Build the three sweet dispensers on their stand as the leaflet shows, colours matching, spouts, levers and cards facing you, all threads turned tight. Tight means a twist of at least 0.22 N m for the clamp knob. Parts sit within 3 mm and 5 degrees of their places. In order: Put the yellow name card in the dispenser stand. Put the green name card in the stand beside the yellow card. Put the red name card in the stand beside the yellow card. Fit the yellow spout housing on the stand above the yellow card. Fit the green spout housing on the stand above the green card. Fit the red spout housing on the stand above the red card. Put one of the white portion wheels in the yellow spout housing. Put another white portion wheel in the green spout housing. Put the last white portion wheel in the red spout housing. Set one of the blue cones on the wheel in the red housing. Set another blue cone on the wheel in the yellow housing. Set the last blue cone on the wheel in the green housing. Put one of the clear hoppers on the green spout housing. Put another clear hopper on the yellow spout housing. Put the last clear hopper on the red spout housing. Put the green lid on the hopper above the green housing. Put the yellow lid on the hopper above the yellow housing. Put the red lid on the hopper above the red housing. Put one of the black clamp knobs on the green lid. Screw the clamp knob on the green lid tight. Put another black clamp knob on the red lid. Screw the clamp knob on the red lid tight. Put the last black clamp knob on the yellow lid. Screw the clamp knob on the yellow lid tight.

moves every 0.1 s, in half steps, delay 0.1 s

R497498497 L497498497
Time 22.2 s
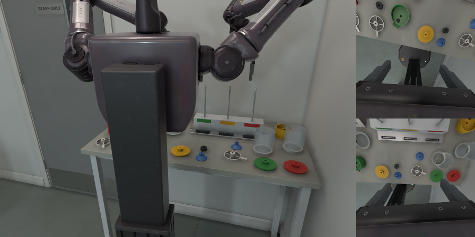C524 R562574520500600500599500485110e585488449 L484583503500600500599500485110e412485503

R497492497 L497494497
R497480497e498482506 L498480499e502482501
R498464499e498464506 L498464499e501466503
R498452499e496456505 L497454497e500458500
R497450497e497458503 L497452497e499458497
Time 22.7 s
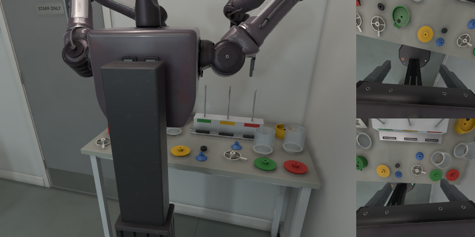C524 R562568520500600500599500485110e585484449 L484577504500600500599500485110e412481503

R497454497e497458503 L497456497e500460500
R497460497e498460506 L497462497e503462503
R496470499e501464509 L499470497e506466506
R496486499e501478509 Le506480506
hold
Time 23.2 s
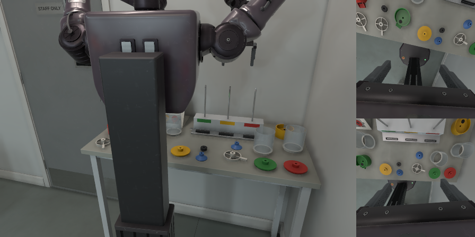C524 R562558520500600500599500485110e585472449 L484567503500600500599500485110e412469503

L496498499
hold
R497496497
hold
B501506503
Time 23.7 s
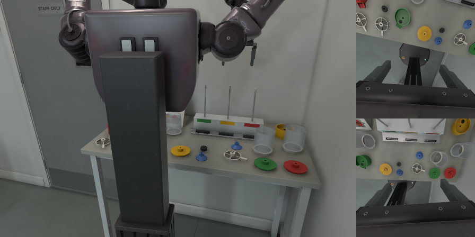C524 R562558520500600500599500485110e585472449 L484567503500600500599500485110e412469503

B503516508
B505528514
B506539520
L482500502 B508548525
B509554528
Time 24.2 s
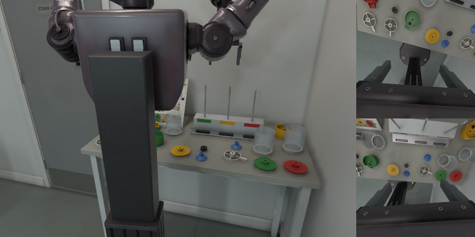C524 R545558529499600500599501490110e573471458 L467567508499600500599501490110e397469503

B509558529
B509559530
B509556529
B508552527
B507545523
